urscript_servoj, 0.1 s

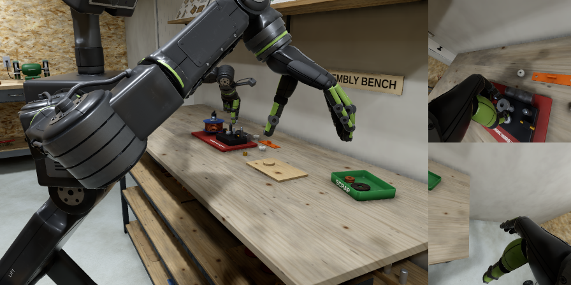R joints 100 52 -63 103 -105 98 -134, 500 -246 293, 0 0 -100, 100 0 0, 96, tips 15 -12 123, 21 106 124, 4 106 125, -13 107 122, -28 104 102. L joints 58 104 -61 100 60 -81 85, 317 663 110, 0 -1 -100, -13 -99 1, 15, tips 16 -25 124, 16 -64 126, 7 -45 63, -10 -43 56, -22 -41 51. Torso joints 387. Base. Camera 428 -825 435, -13 95 -27, 99 13 -1
servoj([1.7474, 0.9090, -1.1080, 1.7947, -1.8281, 1.7103, -2.3391]) # right
rq_move(0) # right
set_thumb([0.015, -0.012, 0.123]) # right
set_index([0.021, 0.106, 0.124]) # right
set_middle([0.004, 0.106, 0.125]) # right
set_ring([-0.013, 0.107, 0.122]) # right
set_little([-0.028, 0.104, 0.102]) # right
servoj([1.0105, 1.8080, -1.0663, 1.7445, 1.0480, -1.4187, 1.4787]) # left
rq_move(216) # left
set_thumb([0.016, -0.025, 0.124]) # left
set_index([0.016, -0.064, 0.126]) # left
set_middle([0.007, -0.045, 0.063]) # left
set_ring([-0.010, -0.043, 0.056]) # left
set_little([-0.022, -0.041, 0.051]) # left
set_torso([0.387])
set_base([0.000, 0.000, 0.0000])

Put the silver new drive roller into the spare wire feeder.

servoj([1.7471, 0.9104, -1.1079, 1.7950, -1.8278, 1.7099, -2.3400]) # right
servoj([0.9904, 1.8070, -1.0998, 1.7441, 1.0253, -1.3863, 1.5227]) # left
rq_move(255) # left
set_thumb([0.017, -0.037, 0.121]) # left
set_index([0.017, -0.051, 0.122]) # left
set_middle([0.007, -0.044, 0.063]) # left
set_ring([-0.010, -0.044, 0.055]) # left
set_little([-0.021, -0.041, 0.052]) # left
set_base([0.000, 0.000, 0.0002])
